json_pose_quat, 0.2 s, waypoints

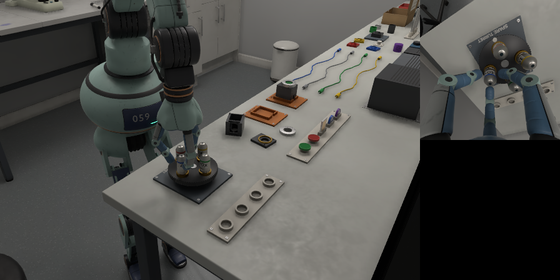R 486 -67 80, 1 0 -100, 56 83 0, 35, tips 0 -25 146, 22 13 147, -22 12 146. Base. Camera 1077 -341 529, -73 43 -53, 50 86 0
{"arm": {"position": [0.486, -0.067, 0.080], "rotation": [0.003, 0.292, 0.956, 0.000], "gripper": 0.035, "thumb": [0.000, -0.025, 0.146], "index": [0.022, 0.013, 0.147], "middle": [-0.022, 0.012, 0.146]}, "base": [0.000, 0.000, 0.000]}

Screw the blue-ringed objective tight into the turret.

{"arm": {"rotation": [0.003, 0.074, 0.997, 0.001], "gripper": 0.034, "thumb": [0.000, -0.024, 0.146], "index": [0.022, 0.012, 0.146]}}
